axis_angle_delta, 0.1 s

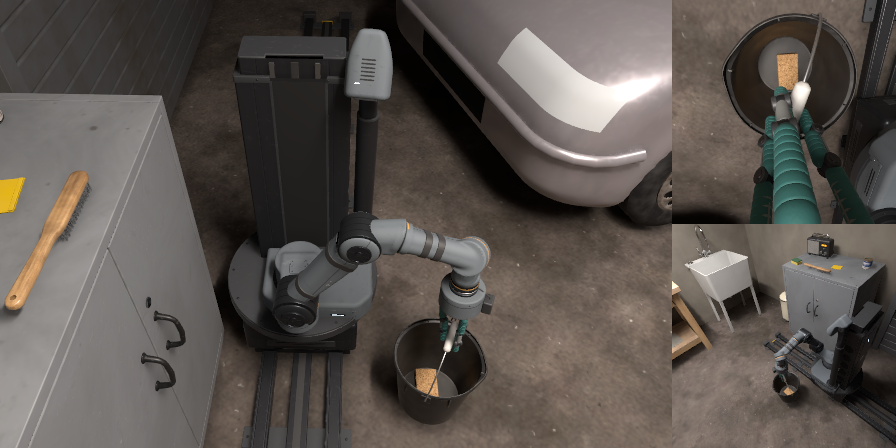R 265 393 329, 7 3 -100, 63 -77 3, 33. Base. Camera 1006 116 1539, -68 -1 -73, -2 100 0

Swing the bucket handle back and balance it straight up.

position: -0.4 -1.1 0.2; rotation: 0.98 -0.20 -0.02 3.1; gripper: 3.2
base: 0.0 0.0 0.0
